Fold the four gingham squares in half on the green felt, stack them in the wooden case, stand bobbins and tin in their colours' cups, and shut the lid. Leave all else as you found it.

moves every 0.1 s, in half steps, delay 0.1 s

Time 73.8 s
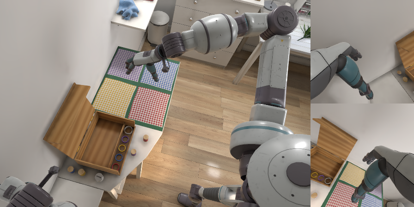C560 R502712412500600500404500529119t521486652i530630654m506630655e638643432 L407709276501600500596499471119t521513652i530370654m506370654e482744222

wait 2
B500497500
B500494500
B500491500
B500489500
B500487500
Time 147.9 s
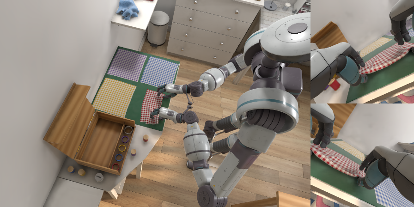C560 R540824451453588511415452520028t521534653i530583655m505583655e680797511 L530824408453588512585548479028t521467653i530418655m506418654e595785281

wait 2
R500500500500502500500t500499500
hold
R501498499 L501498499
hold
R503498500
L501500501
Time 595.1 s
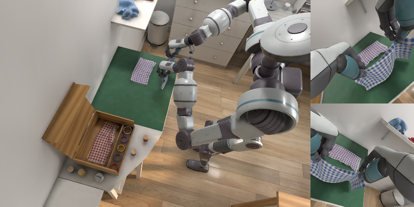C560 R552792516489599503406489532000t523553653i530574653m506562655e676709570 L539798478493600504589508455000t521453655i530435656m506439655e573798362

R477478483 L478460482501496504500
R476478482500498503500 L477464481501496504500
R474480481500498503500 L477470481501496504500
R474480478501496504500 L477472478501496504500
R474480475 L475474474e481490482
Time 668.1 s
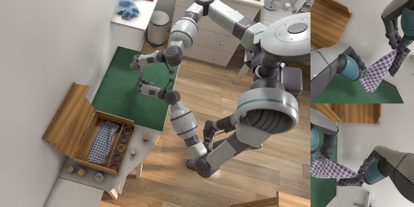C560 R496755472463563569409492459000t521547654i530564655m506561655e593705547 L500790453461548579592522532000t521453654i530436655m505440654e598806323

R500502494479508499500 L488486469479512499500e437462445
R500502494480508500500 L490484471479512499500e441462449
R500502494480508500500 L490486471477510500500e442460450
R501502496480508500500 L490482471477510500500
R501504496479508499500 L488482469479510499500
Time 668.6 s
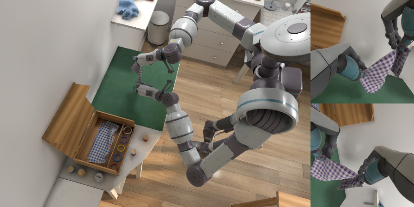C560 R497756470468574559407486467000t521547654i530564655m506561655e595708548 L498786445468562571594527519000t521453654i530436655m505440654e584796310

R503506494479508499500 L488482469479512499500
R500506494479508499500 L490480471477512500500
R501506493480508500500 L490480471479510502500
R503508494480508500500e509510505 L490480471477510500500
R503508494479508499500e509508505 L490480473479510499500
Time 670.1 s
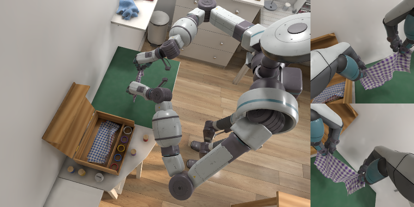C560 R498764461478596516402478499000t521547654i530564655m506561655e601720550 L490772424481593533594527478000t521453654i530436655m505440654e553763292

R501510484479508499500 L493480482479510499500
R500510486479506499500 L493482482479510499500
R498510487482506499500 L493484485480510500500
R500508489486506500500 L493484487483508500500
R500506489487506502500e501506499 L496488490486506500500
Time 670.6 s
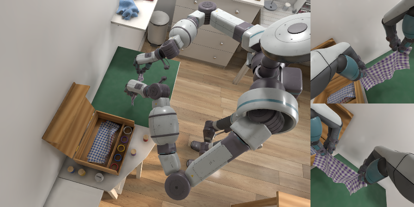C560 R498766457479598501403479508000t521547654i530564655m506561655e603725550 L489768419484597518591522466000t521453654i530436655m505440654e547755292

R500504492490504502500e503502500 L497492492492504500500
R499502496494502500500 L497496494494504500500
hold
R500500500499500499500 L500500500
R500500500
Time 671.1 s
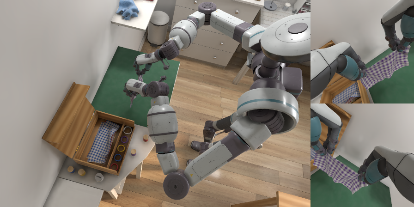C560 R498767456480598497403480511000t521547654i530563655m506561655e603725550 L488767417484598513590520462000t521453654i530436655m505440654e546753292

hold
hold
hold
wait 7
R500500494 L497500494
R497498489 L496498487
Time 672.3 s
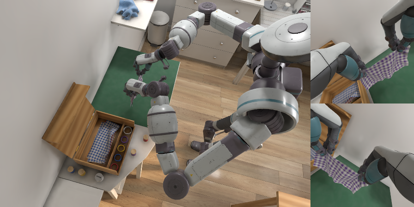C560 R498767455480598497403480511000t521547654i530563655m506561655e603725550 L488767417484598514590520462000t521453654i530436655m505440654e546753292

R494498477 L494498477
R489496468 L491498469
R486498456 L488498458e512478462
R485496449 L483496448e516472454
R482496444 L482496444e522472451
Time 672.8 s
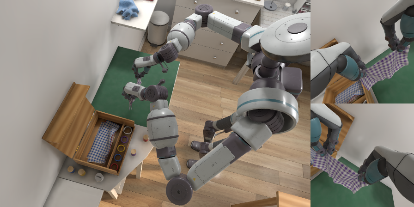C560 R496766447480598497403480511000t521547654i530563655m506561655e595727544 L486766409484598513590520462000t521453654i530436655m505440654e549749284

R482494441 L480496442500500500500e526472450
R483498440 L482498441
R483500440 L483500440
R482500441e454504456 L483500440
R482500441e455502457 L480500440
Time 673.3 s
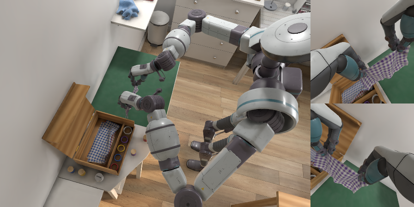C560 R491766432480598497403480512000t521547654i530563655m506561655e583729533 L481766393484598513590520462000t521453654i530436655m505440654e556742271

R483498440e458502454 L482498441
R483500440e459506453 L482500441
R482498441e461504451 L482498441
R483502440e461506451 L483502440
R482500438e461504448 L482500438
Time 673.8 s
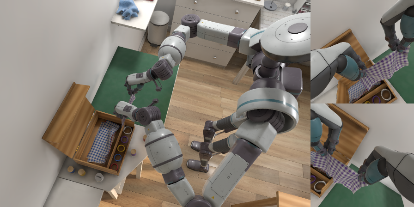C560 R487765416480598497403480511000t521547654i530563655m506561655e573730521 L477765378484598513590520462000t521453654i530436655m505440654e564733260

R482502435e464504446 L482502435
R480504434499500501500e464506443 L480504434
R479506433e465506441 L480506431
R482510432e466508440 L482510432
R482508432e471506438 L480508434
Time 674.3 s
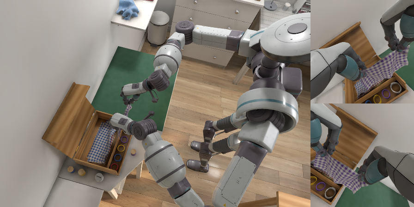C560 R482767399479598496403480512000t521547654i530563655m506561655e564731506 L472766361484598513590520462000t521453654i530436655m505440654e572723251

R483512437500500500500e472506440 L482512435
R483514440e475506442 L485514438
R485514444 L486514445
R486514448 L488514449
R492520456 L491518455499500499500
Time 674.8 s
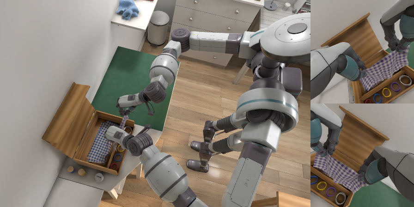C560 R478770384480598496403480512000t521547654i530563655m506561655e558733492 L468770346484598513590520462000t521453654i530436655m505440654e579714245

R495524462 L492524462
R497532469499500499500e494512472 L498532470
R500540475e498514476 L501540473499500499500
R502542480 L504542479
R504538484500500500500 L504538484
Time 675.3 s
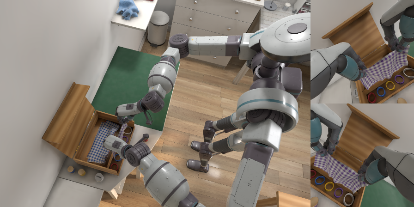C560 R478778376480598496403481512000t521547654i530563655m506561655e557737484 L468778338485598512591518462000t521453654i530436655m505440654e582712243

R504530490500500497500 L504530490
R503518494 L503518494
L500508497499498499500
L500504500
R500500500 L499500501500500500500
